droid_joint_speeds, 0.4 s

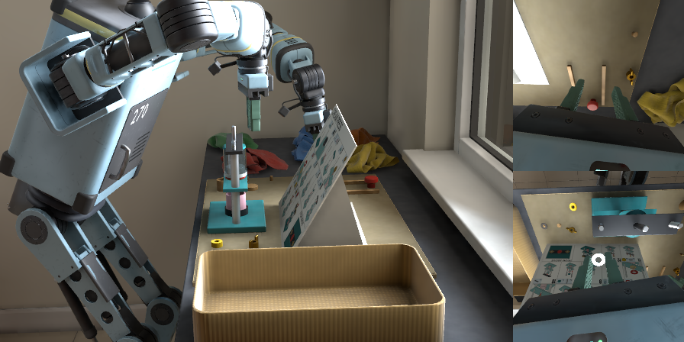R joints 142 25 -104 116 111 -78 60, 395 -67 272, 0 0 -100, -43 90 0, 24. L joints 129 55 -121 110 -99 63 -123, 501 300 114, 17 1 -98, 0 100 1, 51. Torso joints 418. Base. Camera 784 -1714 654, -22 93 -28, 98 22 -3

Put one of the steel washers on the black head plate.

[0.07, -0.58, 0.10, -0.09, 0.12, 0.15, 0.76, 0.87, -0.01, 0.00, 0.00, 0.00, 0.00, -0.01, 0.00, 0.53, 0.003, 0.000, 0.000, 0.000]
